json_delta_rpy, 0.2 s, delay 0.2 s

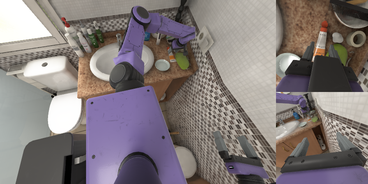R 438 -36 1014, 37 88 -28, 91 -40 -5, 94. L 497 612 896, 2 38 -92, 100 -7 0, 51. Camera 64 60 1446, 10 42 -90, 97 -24 0

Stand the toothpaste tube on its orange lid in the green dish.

{"left": {"position": {"x": 0.2, "y": 1.9, "z": -4.6}}}
